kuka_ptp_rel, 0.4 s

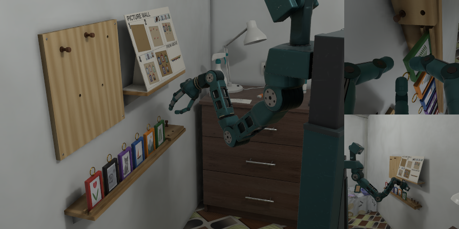R joints 15 42 107 23 -84 -151, 651 -18 919, 45 51 -73, -88 37 -29, 25, tips 0 -21 153, 18 10 152, -18 10 152. Torso joints 455. Base. Camera -629 1132 1473, 71 -63 -32, -67 -74 -4

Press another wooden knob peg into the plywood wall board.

PTP_REL {A1 -5.23, A2 9.26, A3 -29.37, A4 -4.65, A5 9.99, A6 -8.13}
GRIP(25.9)
